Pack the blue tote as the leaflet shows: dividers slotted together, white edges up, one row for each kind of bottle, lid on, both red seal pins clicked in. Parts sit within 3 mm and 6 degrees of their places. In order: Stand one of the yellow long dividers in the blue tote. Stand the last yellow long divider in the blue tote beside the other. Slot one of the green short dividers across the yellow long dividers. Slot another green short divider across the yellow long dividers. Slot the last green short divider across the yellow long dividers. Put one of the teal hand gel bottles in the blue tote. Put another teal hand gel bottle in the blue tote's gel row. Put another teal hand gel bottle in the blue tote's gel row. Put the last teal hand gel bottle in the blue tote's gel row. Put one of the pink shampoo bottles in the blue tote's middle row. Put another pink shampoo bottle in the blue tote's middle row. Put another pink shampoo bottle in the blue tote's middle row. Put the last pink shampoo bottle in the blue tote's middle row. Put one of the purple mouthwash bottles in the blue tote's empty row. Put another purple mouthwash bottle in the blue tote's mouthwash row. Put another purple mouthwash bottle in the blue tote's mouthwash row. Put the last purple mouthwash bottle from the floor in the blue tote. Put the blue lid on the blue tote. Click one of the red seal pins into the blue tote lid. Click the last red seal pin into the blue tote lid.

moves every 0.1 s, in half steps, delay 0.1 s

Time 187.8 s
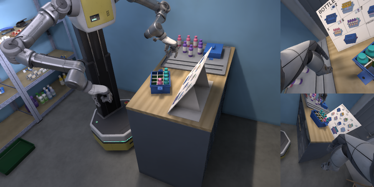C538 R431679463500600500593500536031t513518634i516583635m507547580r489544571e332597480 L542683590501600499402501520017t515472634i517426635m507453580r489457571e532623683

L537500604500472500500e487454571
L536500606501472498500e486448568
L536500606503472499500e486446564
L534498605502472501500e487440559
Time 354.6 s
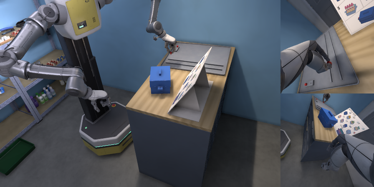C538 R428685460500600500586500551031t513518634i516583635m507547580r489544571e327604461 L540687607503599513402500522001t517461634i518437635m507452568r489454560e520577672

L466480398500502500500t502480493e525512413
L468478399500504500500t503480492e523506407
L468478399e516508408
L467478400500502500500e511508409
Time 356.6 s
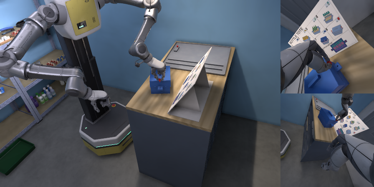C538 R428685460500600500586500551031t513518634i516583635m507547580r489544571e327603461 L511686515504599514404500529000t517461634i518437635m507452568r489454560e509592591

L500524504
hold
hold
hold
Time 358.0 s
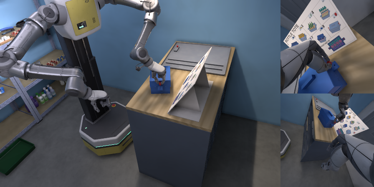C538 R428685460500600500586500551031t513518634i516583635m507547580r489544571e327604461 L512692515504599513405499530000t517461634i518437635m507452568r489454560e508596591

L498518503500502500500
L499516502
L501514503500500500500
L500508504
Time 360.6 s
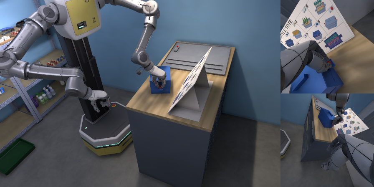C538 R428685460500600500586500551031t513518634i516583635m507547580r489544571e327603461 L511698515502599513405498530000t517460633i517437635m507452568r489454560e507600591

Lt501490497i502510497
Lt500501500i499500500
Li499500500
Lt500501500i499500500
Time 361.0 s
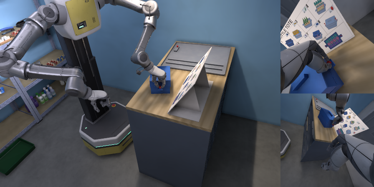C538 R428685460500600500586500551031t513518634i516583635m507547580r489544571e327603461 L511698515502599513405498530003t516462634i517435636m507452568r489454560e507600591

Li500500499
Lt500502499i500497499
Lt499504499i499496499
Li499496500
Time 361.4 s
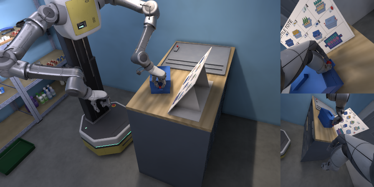C538 R428685460500600500586500551031t513518634i516583635m507547580r489544571e327603461 L511698516502599513405498530006t516464633i517433635m507452568r489454560e507600591

Lt500502500
L499496502t499504501i500497501m500500502r500501503
L499482502m500503505r500501506
L501466503i500499500m500501507r500501507
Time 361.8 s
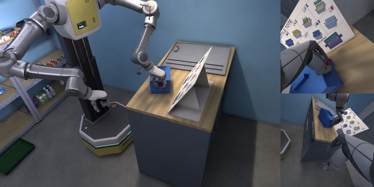C538 R428685460500600500586500551031t513518634i516583635m507547580r489544571e327603461 L511697516502599513405498530012t515469634i516429635m507452570r489455563e508599591

L501462503m500500504r500501506
L498468503t500501500m500500503r500501505
L498482503m499500502r500501504
L501492503
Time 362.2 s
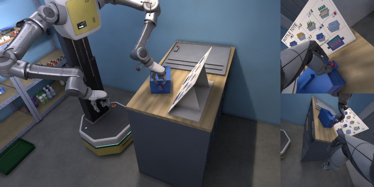C538 R428685460500600500586500551031t513518634i516583635m507547580r489544571e327603461 L511691516502599512405498530013t515470634i516428635m507454575r489456570e509595592

Lm500500502e497494494
Lm500500502
Lm500500502
L500494504m500500502
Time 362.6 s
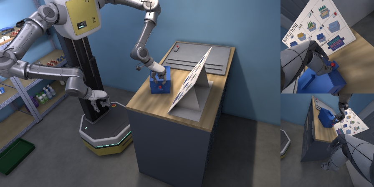C538 R428685460500600500586500551031t513518634i516583635m507547580r489544571e327603461 L511691516502599513405498530013t515470634i516428635m507454577r489456571e509594592

L500472507500498500500m500500502
L504450514498494499500m500500502
L511436541497490501500m500499502
L520438569497486501500e535452555
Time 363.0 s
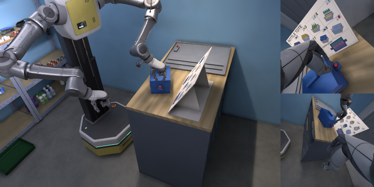C538 R428685460500600500586500551031t513518634i516583635m507547580r489544571e327603461 L512682519502599512403499526013t515470634i516428635m507454579r489456571e513589596

L528458592497486501500e536464567
L532484606500486500500e533482579
L534502609500488500500e529492579
L534516609500488500500e525500581
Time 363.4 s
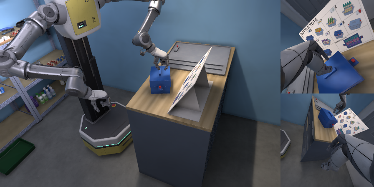C538 R428685460500600500586500551031t513518634i516583635m507547580r489544571e327603461 L519677540501600510401500517014t515470634i516428635m507453580r489456571e520583613

L532518608499488502500e521502588
L532518608497490501500e516500585
L533520611498490499500
L534518609500488500500
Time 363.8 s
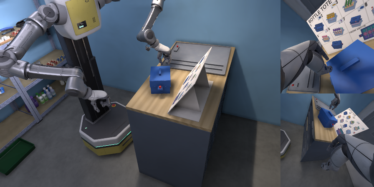C538 R428685460500600500586500551031t513518634i516583635m507547580r489544571e327604461 L526681563501600508400500509014t515470634i516428635m507453580r489456571e524583633

L533516607500488500500e502500584
L531518607498490499500e498498584
L532518608497490501500e494494587
L532518608497490501500e490494586
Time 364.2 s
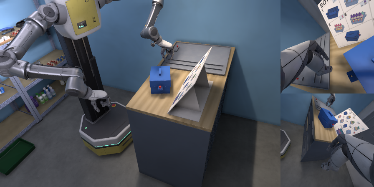C538 R428685460500600500586500551031t513518634i516583635m507547580r489544571e327604461 L534685585500600507400500501014t515470634i516428635m507453580r489456571e524582652

L532518606498490499500e486492580
L532516606498488499500
L533518607498488499500
L533518607498490499500
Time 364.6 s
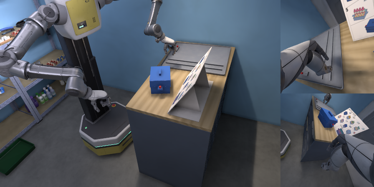C538 R428685460500600500586500551031t513518634i516583635m507547580r489544571e327604461 L541689608500600505400500492014t515470634i516428635m507453580r489456571e520580671

L532518606498490499500e475486564
L531516607497490501500e475484559
L532516606497490501500e474486557
L532516606498488499500e476488551
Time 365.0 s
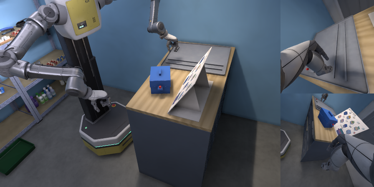C538 R428685460500600500586500551031t513518634i516583635m507547580r489544571e327604461 L548693631499600504401499485014t515470634i516428635m507453580r489456571e514577685

L532516606497488498500e475490548
L532516606497490498500e475492543
L532516606498490499500e478498534
L532516606498490499500e480496530
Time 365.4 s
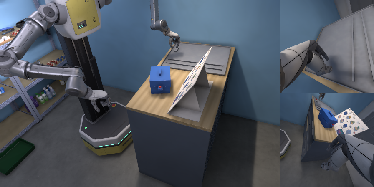C538 R428685460500600500586500551031t513518634i516583635m507547580r489544571e327604461 L555697654499600502403500477014t515470634i516428635m507453580r489456571e509576694

L530516605498490499500
L529516602498490499500
L526516591498490499500
L522514577498490499500
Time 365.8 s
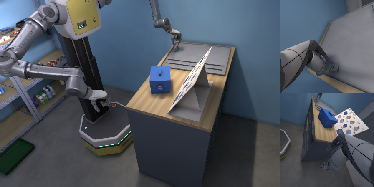C538 R428685460500600500586500551031t513518634i516583635m507547580r489544571e327604461 L562702675499600501405499470014t515470634i516428635m507453580r489456571e505576700

L516518557498492499500
L510520535
L503514515501498498500
L498504503501498498500
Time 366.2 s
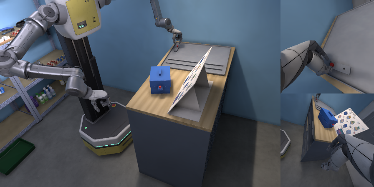C538 R428685460500600500586500551031t513518634i516583635m507547580r489544571e328604461 L565706684499600500406499466014t515470634i516428635m507453580r489456571e504579701

hold
hold
hold
hold
L498498496
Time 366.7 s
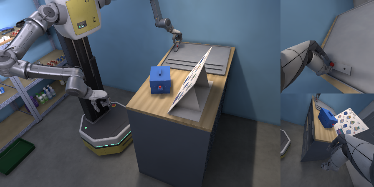C538 R428685460500600500586500551031t513518634i516583635m507547580r489544571e328604461 L565706684500600500406500466014t515470634i516428635m507453580r489456571e504580701

hold
hold
hold
L496506500
L496516500
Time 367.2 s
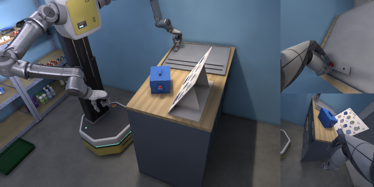C538 R428685460500600500586500551031t513518634i516583635m507547580r489544571e328604461 L565706683500600500406500466014t515470634i516428635m507453580r489456571e504580700

L498522499
L497518501t500499500
L496510500t501496500i500504500
L497504501
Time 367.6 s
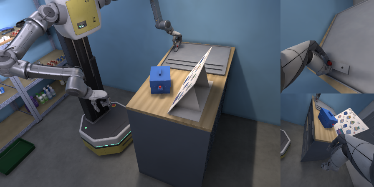C538 R428685460500600500586500551031t513518634i516583635m507547580r489544571e328604461 L564710683500600500406500466013t515470634i516428635m507453580r489456571e505584699

Li500504500
Lt500497500i500504500
Li500504500
Lt500497500i500504500
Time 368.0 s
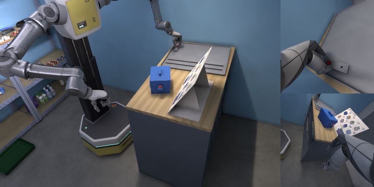C538 R428685460500600500586500551031t513518634i516583635m507547580r489544571e327604461 L564711683500600500406500466006t516465634i517433635m507453580r489456571e505584699

Lt501497500i501505500
Lt500497500i500499500
Lt500501500i500502499
L497494501t500493498i501509497m500500499r500500499
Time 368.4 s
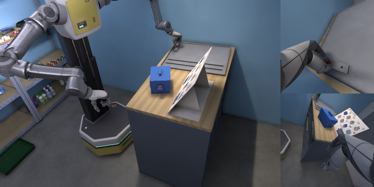C538 R428685460500600500586500551031t513518634i516583635m507547580r489544571e328604461 L564711683500600500406500466004t516463634i517435636m507453580r489456571e505584699

L497478501t501486495i503518494m500500496r500500497
L496462495t502479492i504521492
L486456476500504500500t502480492m500500496r500500497
L478458453500508500500t502480493m500500497r500500497
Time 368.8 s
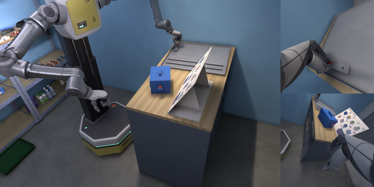C538 R428685460500600500586500551031t513518634i516583635m507547580r489544571e328604461 L564706682500600500406500466001t516462634i518438635m507453576r489456568e504579701

L467470428500510500500t502481493m500500497r500500497
L461478411500510500500t502481493m500500497r500500497
L457484402500510500500t502481493m500500497r500499497
L456486401500510500500t502481493m500500497r500499497
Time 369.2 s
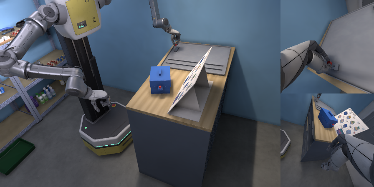C538 R428685460500600500586500551031t513518634i516583635m507547580r489544571e328604461 L557700666500600500404500473001t517462633i519438635m507453573r489456565e505577700

L457486402499512502500t502481493m500500497r500499497e521506468
L457486402499512502500t503481493m500500497
L457484402500510500500
L456484403500510500500t503481493m500499498r500499499
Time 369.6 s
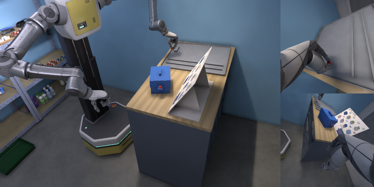C538 R428685460500600500586500551031t513518634i516583635m507547580r489544571e327604461 L548697644500600500402500481001t517462633i519438635m507453569r489455561e509579693

L456486403500512500500e528520451
L457486402499512502500e529520445
L457486402499510502500e528522442
L456486403500510500500e528522440
